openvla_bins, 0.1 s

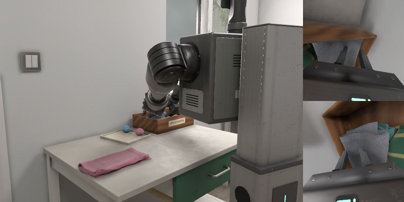R 89 79 1699, -44 69 58, 53 72 -45, 36. L -36 99 1581, -37 67 64, -53 -72 45, 36. Base. Camera 410, 0 -99 -15

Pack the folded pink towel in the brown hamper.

125 128 131 131 128 130 82 125 128 131 132 128 131 83 128 128 128
